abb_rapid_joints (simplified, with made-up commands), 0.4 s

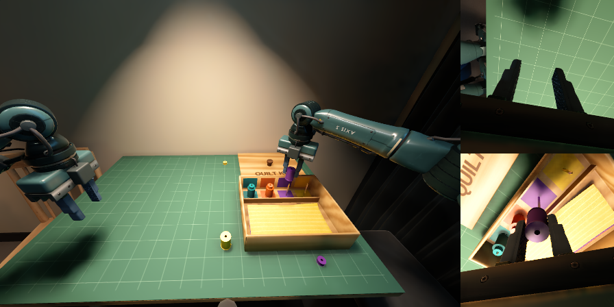R joints 94 37 -87 77 -88 96 76, 549 -223 925, 0 0 -100, -58 -81 0, 29. L joints 123 74 -110 117 -76 97 133, 373 335 966, -1 0 -100, 100 1 -1, 44. Torso joints 308. Base. Head -1 31. Camera 119 -1 1259, 86 -1 -52, -2 -100 0
T_ROB_R: MoveAbsJ [93.7,37.2,-86.8,77.3,-88.3,96.1,75.9], v10, fine, tool0;
T_ROB_R: g_MoveTo 28.8;
T_ROB_L: MoveAbsJ [123.4,73.6,-110.3,116.9,-76.3,97.0,133.1], v10, fine, tool0;
T_ROB_L: g_MoveTo 44.3;
Set_torso [308.0];
Set_base [0.0,0.0,0.0];
Set_head [-0.9,31.0];

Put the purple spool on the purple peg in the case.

T_ROB_R: MoveAbsJ [92.2,38.3,-87.2,78.2,-89.2,94.4,75.0], v50, fine, tool0;
T_ROB_R: g_MoveTo 24.9;
Set_base [0.1,0.2,0.0];
